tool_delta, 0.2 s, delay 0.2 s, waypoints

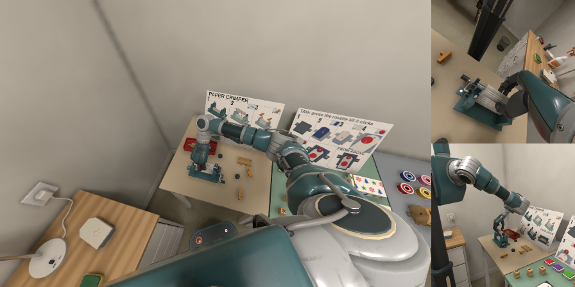R -57 666 301, 0 100 -2, -27 -2 -96, 21, tips 15 28 124, 24 64 125, 6 64 125, -10 42 56, -22 42 51. Base. Head -17 57. Camera 779, 0 84 54, 100 0 0

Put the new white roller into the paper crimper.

R499500512500500502486t502522493i498488496m500491496r500499501l501500500 B500500500
